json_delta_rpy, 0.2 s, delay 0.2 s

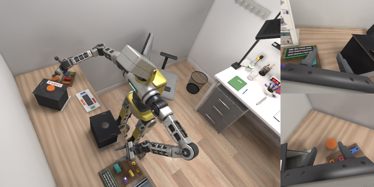R 459 -601 924, 43 -48 -76, -74 -67 -1, 70. L 349 267 924, 81 -34 -47, -39 -92 0, 64. Base. Camera 622 589 2141, -45 -44 -78, -82 54 17

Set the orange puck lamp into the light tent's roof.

{"right": {"position": {"x": -0.1, "y": -4.4, "z": -12.2}, "rotation": {"roll": 0.1, "pitch": -0.1, "yaw": 0.0}, "grip": 0.76}}
